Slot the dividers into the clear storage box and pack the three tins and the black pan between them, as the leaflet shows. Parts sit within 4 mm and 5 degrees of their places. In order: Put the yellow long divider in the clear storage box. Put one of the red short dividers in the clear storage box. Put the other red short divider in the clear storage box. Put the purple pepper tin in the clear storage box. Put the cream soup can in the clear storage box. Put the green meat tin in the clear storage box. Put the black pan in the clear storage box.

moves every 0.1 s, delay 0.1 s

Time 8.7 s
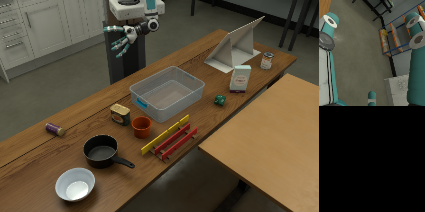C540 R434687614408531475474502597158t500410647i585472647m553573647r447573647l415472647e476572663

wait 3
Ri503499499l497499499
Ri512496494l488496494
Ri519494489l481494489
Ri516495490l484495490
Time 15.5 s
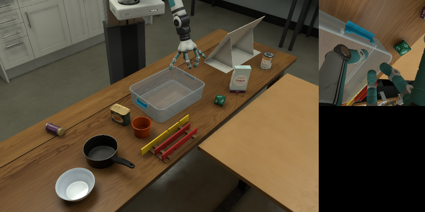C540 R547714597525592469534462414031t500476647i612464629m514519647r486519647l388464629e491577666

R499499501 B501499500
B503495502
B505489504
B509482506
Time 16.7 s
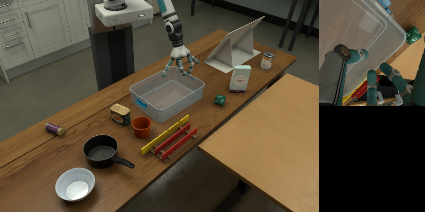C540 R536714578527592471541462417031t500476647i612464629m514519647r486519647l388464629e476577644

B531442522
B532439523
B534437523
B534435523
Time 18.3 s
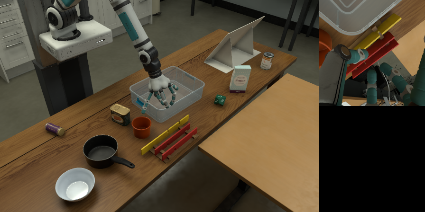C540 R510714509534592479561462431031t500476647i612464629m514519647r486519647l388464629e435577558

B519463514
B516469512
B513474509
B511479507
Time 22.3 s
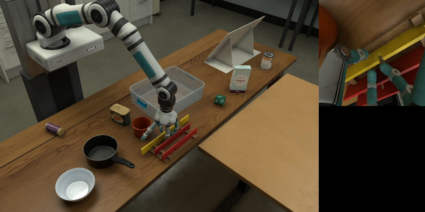C540 R510743490499600500571500430031t500476647i612464629m514519647r486519647l388464629e446610526

hold
Rt500501500m500499500r500499500
Rt500504500m498497500r502497500
R499498500500499500500t500505500m497496500r503496500
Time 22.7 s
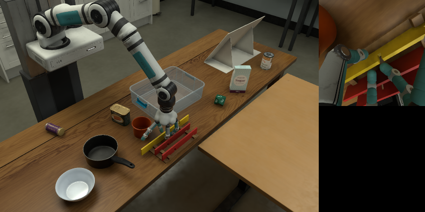C540 R510743490500600500571500430031t500476647i612464629m514519647r486519647l388464629e446610526

Rt500505500m497496500r503496500
R499498500t500505500m497496500r503496500
R498498500t500505500m497496500r503496500
Rt500505500m497496500r503496500
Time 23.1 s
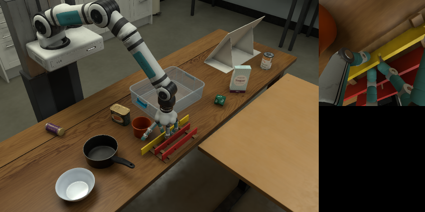C540 R510743490500600500572500431020t500482647i612464629m511514647r489514647l388464629e446609526

R499498500501500499500t500505500m496495500r504495500
Rt500505500m496495500r504495500
Rt500505500m496495499r504495499
Rm495494501r505494501
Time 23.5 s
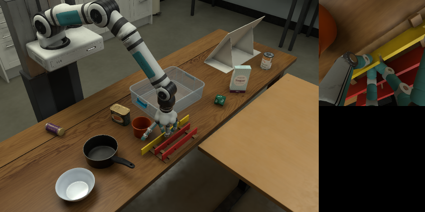C540 R510742490500600501572500431008t500489647i612464629m507510648r493510648l388464629e445609526

R498498500t500504498m497496498r503496498
Rt500510494i499500502m494492493r506492493l501500502
Rt500516489i496501503m491488488r509488488l504501503
R499499500t500516489i494502505m490488489r510488489l506502505
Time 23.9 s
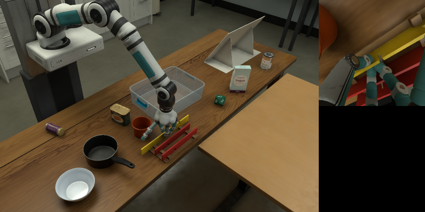C540 R510742490500600501572500431004t500490647i613464629m506508648r494508648l387464629e445609526

Rt500516490i494502505m490487490r510487490l506502505
R499497500i494502505l506502505
R499486500i494502505l506502505
R499473501500499500500i494502504l506502504
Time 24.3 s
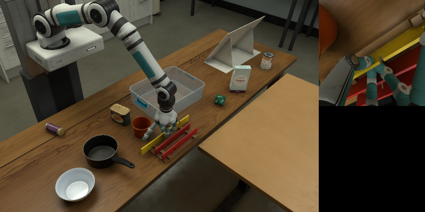C540 R510742490500600501572500431003t500491646i606466635m506508647r494508647l394466635e445609526

R499459503500497500500t500516490i494502504l506502504
R498450506500494500500i493502504l507502504
R499447514500486500500i493502504l507502504
R499450522500478500500i493502504l507502504
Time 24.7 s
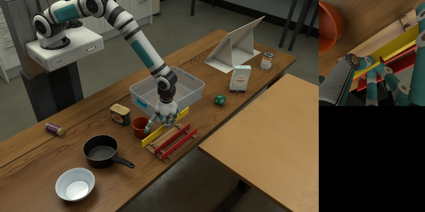C540 R510727491500600500575500434003t500491646i598468640m506508647r494508647l402468640e441598529

R499460528500473501500
R499471529500471501500i495502503l505502503
R499481529501471501500
R499486529501471500500
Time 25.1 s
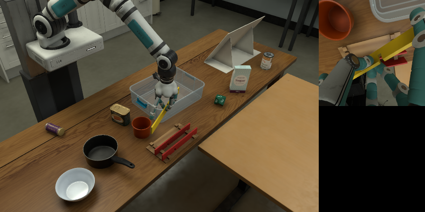C540 R510710502500600500594500466003t500491646i591470644m506508647r494508647l409470644e436585537

R499491530501471500500
R499493529500471500500
R499496529500470501500
R499499529501470501500
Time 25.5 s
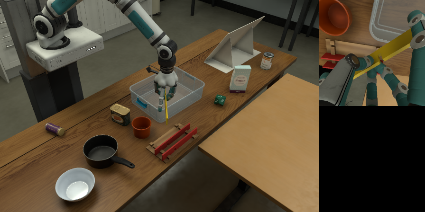C540 R510706514500600500600500508003t500491646i589471645m506508647r494508647l411471645e435580543

R499502529501471500500
R499504529501471500500t500517489m490487491r510487491
R499506529500471500500
R498508529500471500500
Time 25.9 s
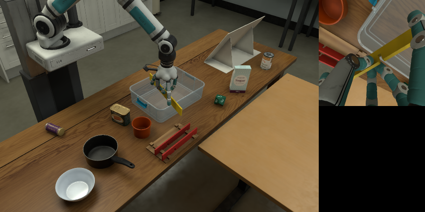C540 R510707527499600501587501550003t500492646i589471645m506508647r494508647l411471645e435579549

R498508529501471500500
R499507528501471500500
R499506528501471500500
R499505528501471500500
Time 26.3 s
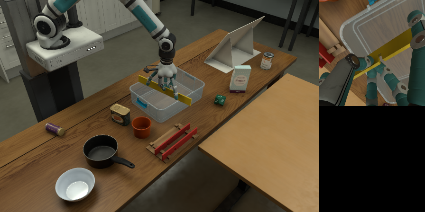C540 R510711539498600500558501582003t500492646i589471645m506508648r494508648l411471645e437579554

R499504528501471500500
R499503529500471500500
R499502529500471500500
R498501528501471500500
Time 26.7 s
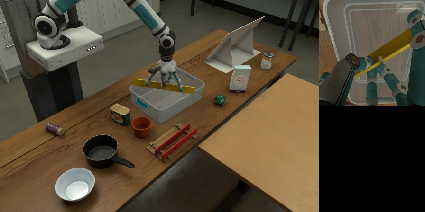C540 R510713551498600500518500598003t500492646i589471645m506508648r494508648l411471645e438579560

R498501528501471501500
R499500528501471501500
R499500528501471500500
R499499527501472500500
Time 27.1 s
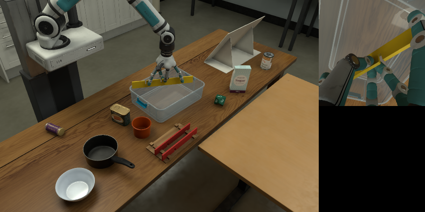C540 R510714564497600500475500597003t500492646i589471645m506508648r494508648l411471645e439580565

R499499524501475500500
R499498521500479500500
R499498516500483500500
R499498513501487500500
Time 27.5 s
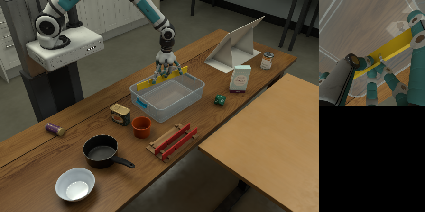C540 R510714574497600499441499581003t500492646i589471645m506508648r494508648l411471645e439580571

R498499507501493500500
hold
hold
R499498500500500500500
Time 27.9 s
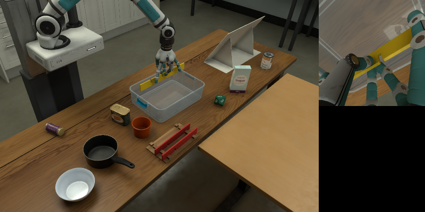C540 R510714577497600499431498573003t500492646i589471645m506508648r494508648l411471645e439580572

hold
R499501500
R498512500502500501500
R497524499503501503500
R497533499503501502500t500517488m490488491r510488491
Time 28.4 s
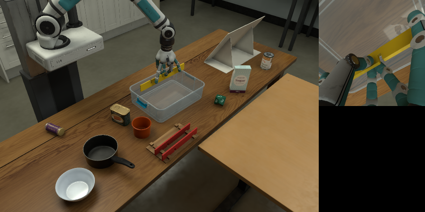C540 R510716578496600500431497573003t500492646i589471645m506508648r494508648l411471645e440581572

R498536500
R498537500501500500500
R498535500500500500500
R499529500
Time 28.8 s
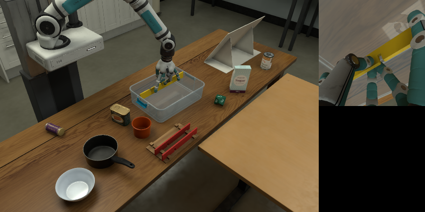C540 R509732577493600503432493573003t500492646i589471645m506509648r494509648l411471645e447591571

R498522500
R499515500
R498511500
R499506500
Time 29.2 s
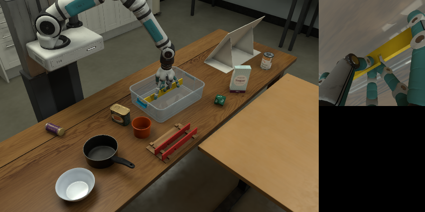C540 R509742577493600503432493573003t500492645i589471645m506509648r494509648l411471645e451598572

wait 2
Rt500513492m492490493r507490493
Rt500504498m497497498r503497498
Rt500499500m500501500r500501500
hold
Rt500499499m500500499r500500499
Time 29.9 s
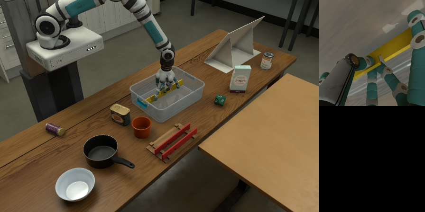C540 R509744577493600503432493573005t500491646i589471645m507510648r494510648l411471645e452599572

Rm500500499r500500499
Rt500497500m501502500r499502500
Rt500492500i508497496m504505499r496505499l492497496
Rt500488501i513496492m505506499r495506499l487496492
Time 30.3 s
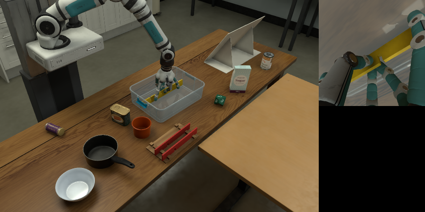C540 R509744577493600503432493573009t500490645i589471645m508511648r493511648l411471645e452600572

Rt500492501i516495490m504505499l484495490
Rt500497501i513496491l487496491
Ri510496492m501501500r499501500l490496492
R499492500t500497500i507497494m502503500r498503500l493497494
